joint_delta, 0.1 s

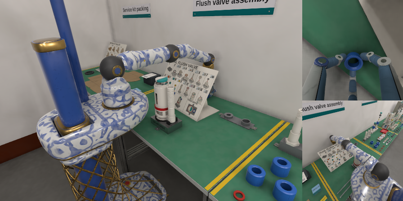R joints 2 83 -3 30 3 66 -114, 711 -32 22, 1 0 -100, -34 94 0, 40, tips 0 -26 146, 26 15 146, -24 14 146. Torso joints 586. Base. Camera -269 -747 593, 51 73 -45, 79 -60 -8

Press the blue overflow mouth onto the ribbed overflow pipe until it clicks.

R500500500500500500500485t500509496i487491495m513491494 B500500500
